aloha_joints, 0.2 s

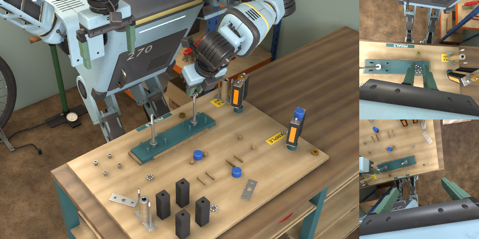R joints 26 133 38 118 143 -92 46, 333 -275 1179, 0 0 -100, 0 -100 0, 110. L joints 135 3 -97 85 132 -94 71, 376 -44 996, -46 7 -89, 16 99 0, 20. Torso joints 381. Base. Camera 1187 -723 1762, -61 47 -64, 61 79 0
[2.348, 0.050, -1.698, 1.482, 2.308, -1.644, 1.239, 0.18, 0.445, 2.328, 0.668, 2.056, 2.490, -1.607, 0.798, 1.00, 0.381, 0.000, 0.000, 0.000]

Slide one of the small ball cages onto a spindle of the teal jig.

[2.342, 0.051, -1.701, 1.485, 2.303, -1.640, 1.238, 0.13, 0.445, 2.328, 0.668, 2.057, 2.489, -1.607, 0.798, 1.00, 0.381, 0.000, 0.000, 0.000]
